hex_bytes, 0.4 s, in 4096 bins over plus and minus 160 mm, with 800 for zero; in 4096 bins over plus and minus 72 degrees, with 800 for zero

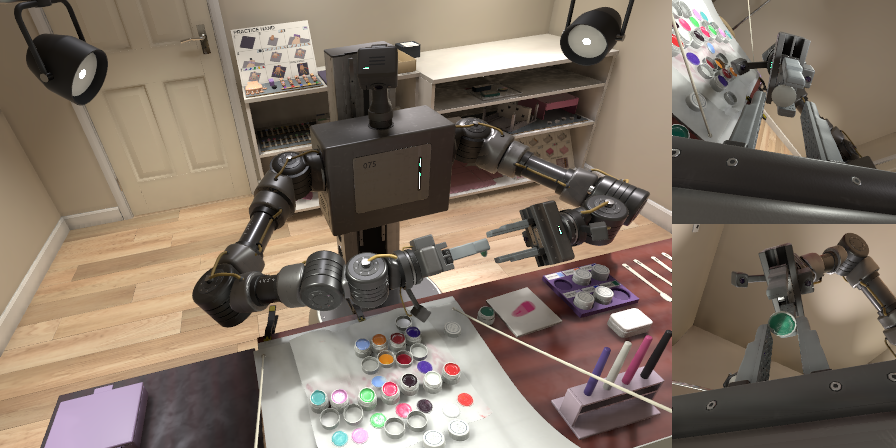R 216 467 575, 97 -7 25, -13 71 70, 26. L 256 471 580, -97 2 -24, -19 -71 68, 37. Base. Camera 623, -5 57 82, 100 8 0

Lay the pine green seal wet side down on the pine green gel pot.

800800800800800800C9F8077FB8CA8077F37FEA93800800800
